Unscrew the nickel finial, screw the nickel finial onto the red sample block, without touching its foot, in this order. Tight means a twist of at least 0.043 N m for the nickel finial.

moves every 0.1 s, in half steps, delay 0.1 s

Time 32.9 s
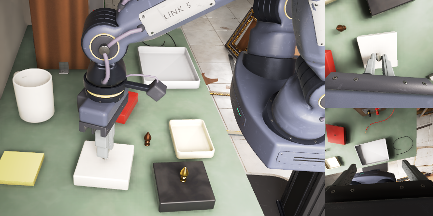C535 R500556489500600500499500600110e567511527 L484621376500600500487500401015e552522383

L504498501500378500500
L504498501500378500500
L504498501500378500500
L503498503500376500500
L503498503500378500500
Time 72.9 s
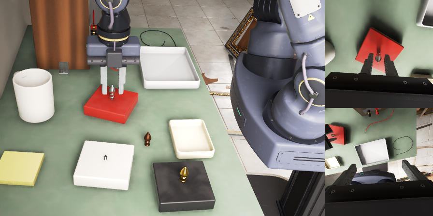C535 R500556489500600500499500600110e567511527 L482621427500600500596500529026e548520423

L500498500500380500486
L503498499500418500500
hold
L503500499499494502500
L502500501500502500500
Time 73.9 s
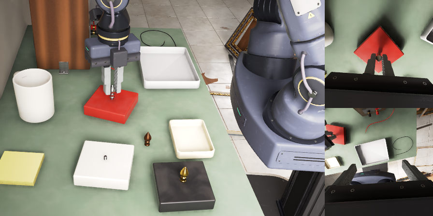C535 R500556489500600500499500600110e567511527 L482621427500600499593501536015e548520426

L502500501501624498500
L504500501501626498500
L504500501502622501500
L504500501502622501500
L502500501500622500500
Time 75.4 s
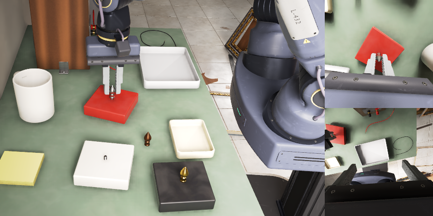C535 R500556489500600500499500600110e567511527 L482621427500600500401500487015e543524396

L504502501501622498500
L504502501501622498500
L504502501500622500500
L504502501500624500500
L504502501500626500500
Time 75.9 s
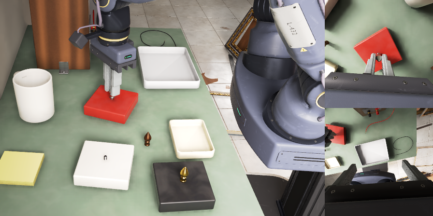C535 R500556489500600500499500600110e567511527 L482621427500600500445500584015e541528389

L504502501501618498511
L502502501501582498500
L502502501500536500500
hold
hold
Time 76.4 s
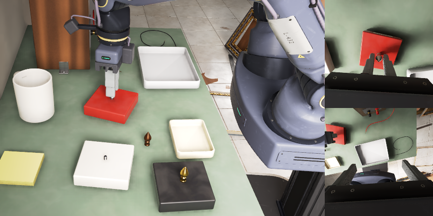C535 R500556489500600500499500600110e567511527 L482621427500600500513500599026e539531384

hold
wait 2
L502498501500450500500
L502498501500400500500
L502498501500376500500
L503498499500378500500
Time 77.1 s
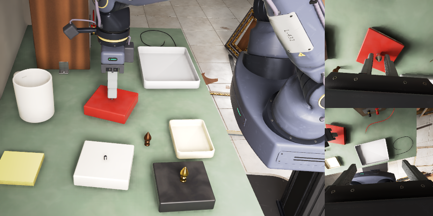C535 R500556489500600500499500600110e567511527 L482621427500600500478500597026e540530386

L503498499500380500500
L502498501500378500500
L502498501500378500500
L502496501499376502500
L502498501499376502500
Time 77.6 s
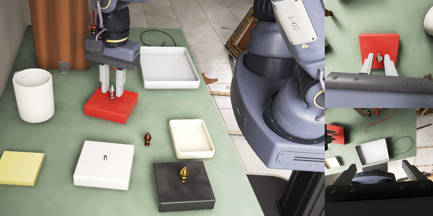C535 R500556489500600500499500600110e567511527 L482621427500600500401500510026e543524394

L503498499500380500500
L503498499500378500500
L502498501500378500500
L502500501500378500500
L502500501500376500500
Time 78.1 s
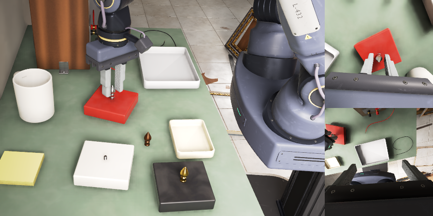C535 R500556489500600500499500600110e567511527 L482621427500600500437500422026e544522401

L502498501500378500500
L502498501500378500500
L500498500499378502500e507494542
L501498498499378502500
L503498499500378500500
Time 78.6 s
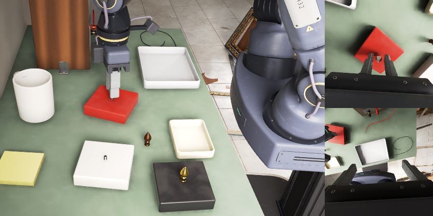C535 R500556489500600500499500600110e567511527 L482621427500600500544500410026e546520410

L503500499500376500500
L502498501500376500500
L502498501500378500500
L502498501499376502500
L502500501499380502500
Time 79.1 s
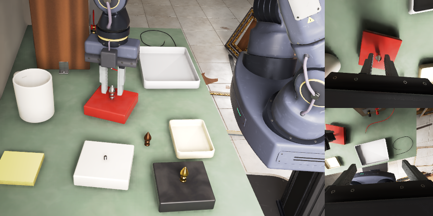C535 R500556489500600500499500600110e567511526 L482621427501600500600499501026e547520421

L504500501500376500500
L503498499500384500486
L501498498499428502500
L503500499499472502500
L503500499500496500500
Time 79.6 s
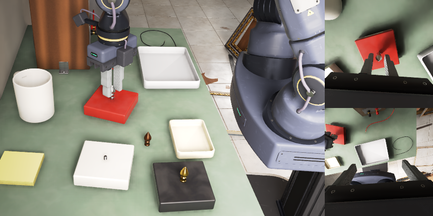C535 R500556489500600500499500600110e567511526 L482621427500600500555500583026e549521432

hold
hold
L502498501500508500500
L502498501500550500500
L502498501502596501500
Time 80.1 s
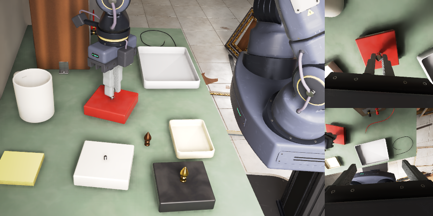C535 R500556489500600500499500600110e567511526 L482621427500600499559500581015e548521430

L502498501502618501500
L501498503500622500500
L503498503501624498500
L503498503501622498500
L503498503501624498500
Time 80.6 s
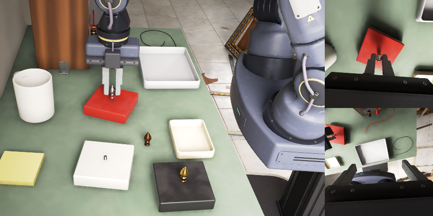C535 R500556489500600500499500600110e567511527 L482621427500600499600500499015e548520421

L506498502501624498500
L506498502501624498500
L506498502501624498500
L506498502501622498500
L506500502501624498500
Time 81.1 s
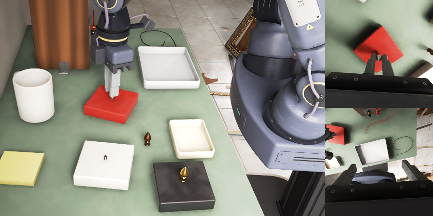C535 R499556489500600500499500600110e567511527 L481621427499600499542500409015e546520410

L506500500501624498500
L506500500499620497500
L506500500499622497500
L507500498499622497500
L507500498501626498500
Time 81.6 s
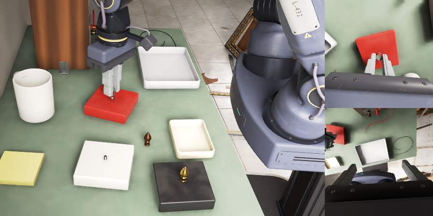C535 R500556489500600500499500600110e567511527 L481621427499600500428500430015e544523399

L505500497501624498500
L505500497498624499500
L505500497498624499500
L503500497498622499500
L503500497500622500500
